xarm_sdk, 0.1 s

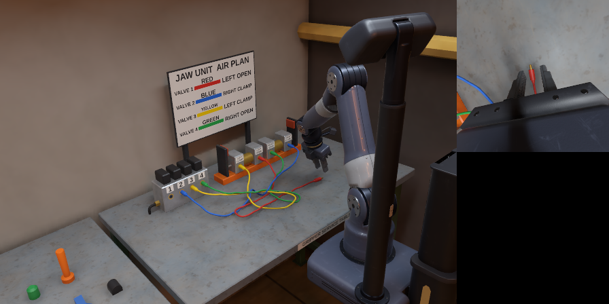R 440 -239 68, -3 -34 -94, -100 8 0, 32. Base. Camera -505 933 868, 72 -54 -43, -63 -78 -7
arm.set_servo_cartesian([439.8, -238.9, 67.8, 180.0, -20.1, -94.4])
arm.set_gripper_position(245)
base.move(0.0, 0.0, 0.0)

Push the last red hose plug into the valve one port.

arm.set_servo_cartesian([434.2, -236.1, 64.7, 180.0, -20.1, -97.3])
base.move(0.2, 0.0, 0.0)
